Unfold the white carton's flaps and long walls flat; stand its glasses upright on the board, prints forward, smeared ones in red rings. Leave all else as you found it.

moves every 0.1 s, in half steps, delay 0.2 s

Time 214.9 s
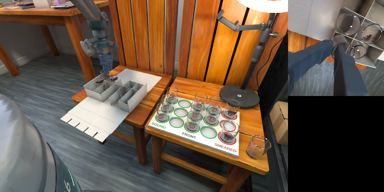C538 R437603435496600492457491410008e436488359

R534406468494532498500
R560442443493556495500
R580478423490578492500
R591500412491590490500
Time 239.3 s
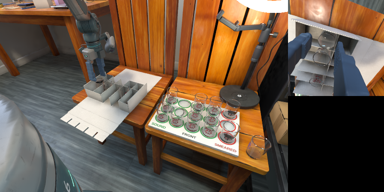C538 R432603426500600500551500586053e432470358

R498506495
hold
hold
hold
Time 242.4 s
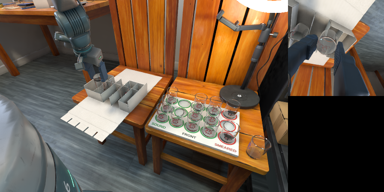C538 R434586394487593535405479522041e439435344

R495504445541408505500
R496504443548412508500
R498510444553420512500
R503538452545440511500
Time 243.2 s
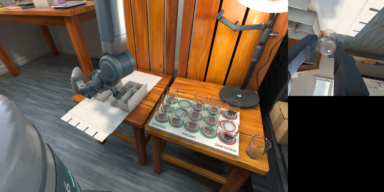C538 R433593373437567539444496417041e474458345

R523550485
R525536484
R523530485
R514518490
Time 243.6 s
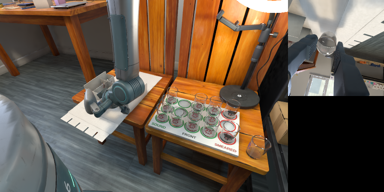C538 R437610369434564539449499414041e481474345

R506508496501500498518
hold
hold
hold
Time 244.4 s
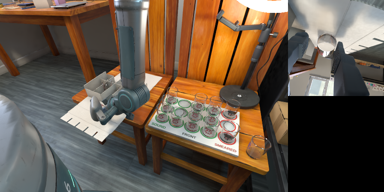C538 R440615367434564539448500414059e484479344

R483502504469500452500
R481502506461500434500
R486502503461498428500
R491500501462494426500
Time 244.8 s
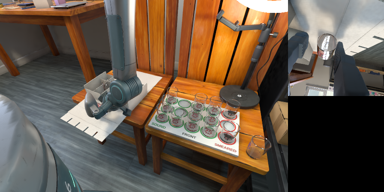C538 R439615368441573535448499414059e474471348

R493500502462488426500
R492498503463490428500
R492496505462494430500
R491496501458500431500
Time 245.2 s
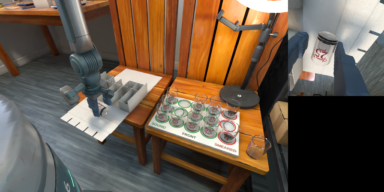C538 R436617369492600506452501412059e440458355

R493496502458502431500
R494494500458500431500
R495492502460496431500
R495492502465498435500
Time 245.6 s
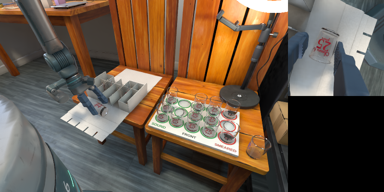C538 R435616370540589478453499412059e413468356

R493492502471502440500
R493492502478506451500
R494494500486508465500
R499496497493506480500
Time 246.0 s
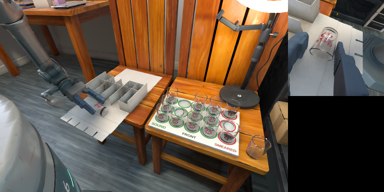C538 R433615371573554458452497412059e400497354

R501498498
hold
hold
hold
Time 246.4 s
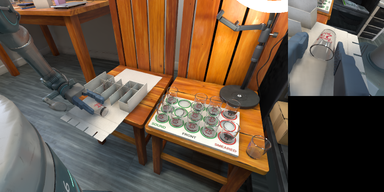C538 R432614371579538452448499414059e399512351

R495500502503504499500
R491504507503508499483
R492502503501508498500
hold
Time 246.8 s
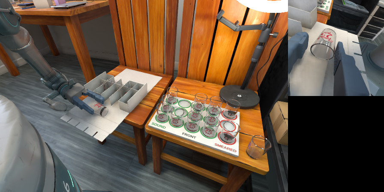C538 R432615371578538451447500415059e399513351

R501496498
hold
hold
hold
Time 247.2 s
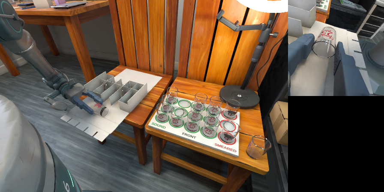C538 R431615372577537449444500417048e399516350

hold
R499464497
R499432497
R497412501504496501500
R499414502507492505500
R495440507517478513500
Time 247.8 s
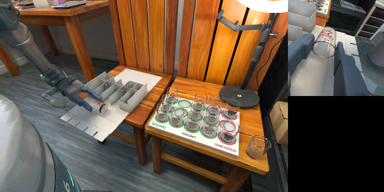C538 R431611372578537449445501417048e399507352

R493476512526464521500
R489502517535460532500
R484512520535462548500
R480516518536472563500
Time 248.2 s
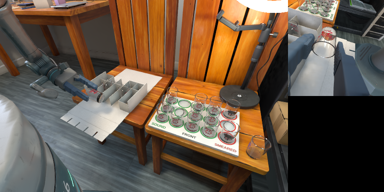C538 R431597373580549467458507409048e395482353

R477518515535484573500
R474518514529496582500
R470516512525504586500
R469514514521514587500
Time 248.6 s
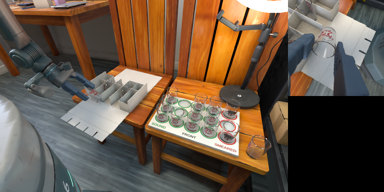C538 R427601378556583500473518405048e400457350

R468514511515522585500
R474516514511520573500
R482516513509514557500
R491518507504508534500
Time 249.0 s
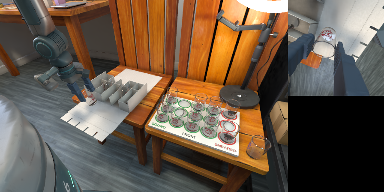C538 R420605380499599512456510411048e423448351

R497520503
R499514502
R502504501503500499500
hold
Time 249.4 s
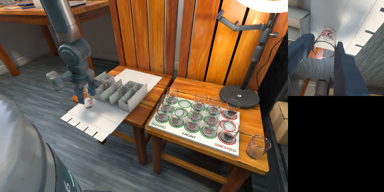C538 R418609382473595516449500414048e434454354

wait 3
R499500497500500500510
R499500497500500500508
hold
hold
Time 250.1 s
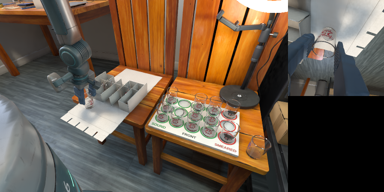C538 R418610382473595517449501414048e435455354

hold
hold
hold
hold
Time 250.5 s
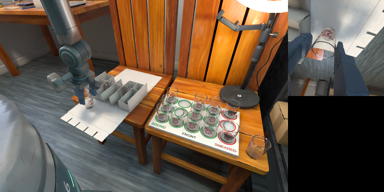C538 R418610382473595517449501414056e435455354

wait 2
R500494496
R498488495
R497462497503496499500
R498440499504490495495
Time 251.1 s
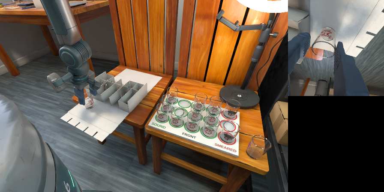C538 R418609382473595516449501414056e435455354

R501450503511470487500
R500480504516450480491
R500496506517442477500
R502498507516440474496
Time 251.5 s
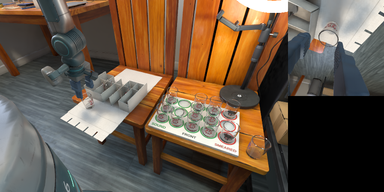C538 R418600382476595518463509407050e433446351

R504496506511440470500
R504496506505444465494
R504496506491452456500
R507496505483458449496
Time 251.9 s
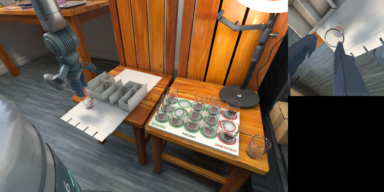C538 R418600384488597519509521403039e428445350

R506494507483454459500
R502494505483448477496
R502496505483444489500
R500496506482444496496
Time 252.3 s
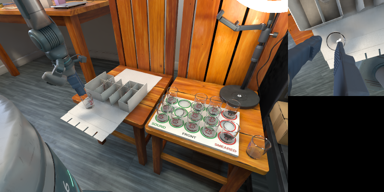C538 R419600385511599510540505409033e417446350

R500496506483444500500
R498496506483446504497
R499496504485452507500
R499496504487460506500
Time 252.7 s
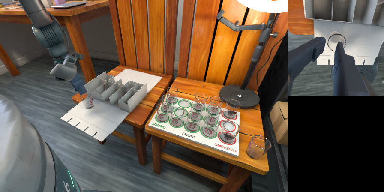C538 R419600387512599501576491436022e416447350

R497496501494476504500
hold
R501498498500498500500
hold
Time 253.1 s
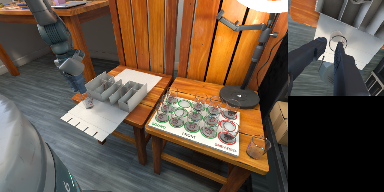C538 R419599388509600496590491457022e418448351

hold
R499520497
R496542499
R498548499
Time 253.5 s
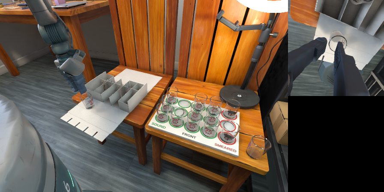C538 R419600388509600496590490457022e418449351

R498536499
R496520499
R493508502
hold
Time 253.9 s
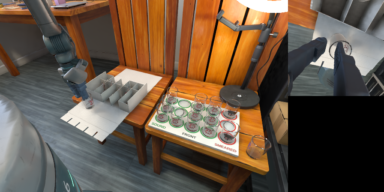C538 R419609388509600496590490457022e418456354

R498498499499502502500
hold
R501496498500500500485
hold
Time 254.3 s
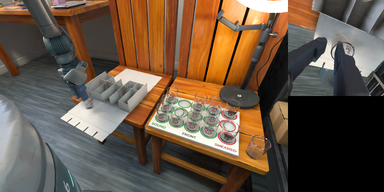C538 R418610388508600496589491456022e417458354

hold
hold
hold
hold
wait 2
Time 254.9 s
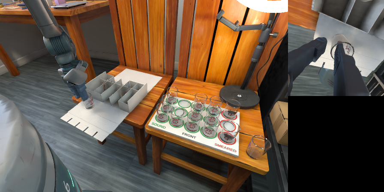C538 R418610388508600496589491456022e418458354

hold
hold
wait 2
R498462499
R501426498
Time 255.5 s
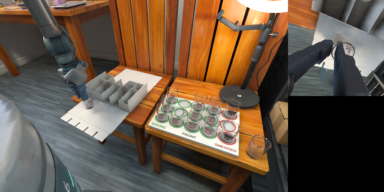C538 R418610388508600496589491456009e418458354

R504398500500502500500
R519398494498508499500
R555420491496524499500
R592452481494542498500
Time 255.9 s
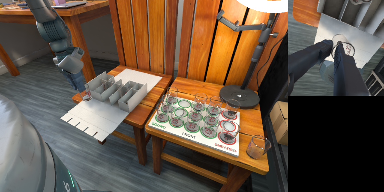C538 R419595388508600496589491455009e418447350

R615480479492552499500
R620492477494556500500
R622496478494556498500
R622496476495556496500
